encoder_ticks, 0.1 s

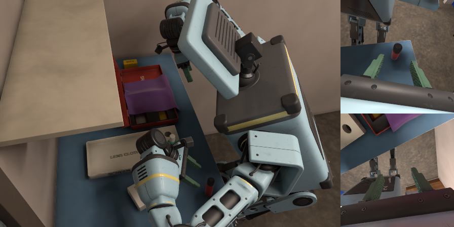R joints 156 43 -95 119 -40 98 71, 324 -166 223, -34 -1 -94, 12 -99 -4, 64. L joints 122 58 -85 130 137 -105 -100, 257 233 115, -70 -1 -72, -1 100 0, 61. Torso joints 328. Base. Camera 277 751 951, 9 -68 -72, -99 -14 1
3822,2534,968,3407,1590,3166,2858,64,3438,2704,1080,3525,3602,858,908,61,328,0,0,2048

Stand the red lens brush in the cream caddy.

3822,2534,968,3408,1590,3166,2858,64,3431,2709,1078,3542,3595,870,914,58,328,0,0,2048
